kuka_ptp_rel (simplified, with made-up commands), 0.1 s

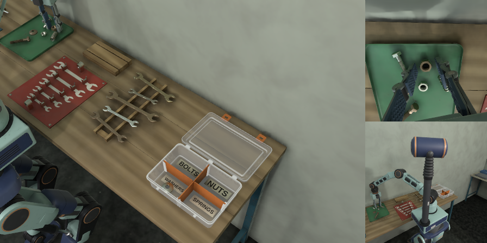R joints -28 60 17 66 -18 56 30, 532 384 828, 0 0 -100, 30 -96 0, 42. Torso joints 348. Base. Camera -140 -866 1851, 48 40 -79, 64 -77 0

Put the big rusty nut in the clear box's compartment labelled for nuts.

PTP_REL {A1 0.00, A2 -0.03, A3 -0.02, A4 0.05, A5 -0.01, A6 -0.04, A7 0.01}
GRIP(1.9)
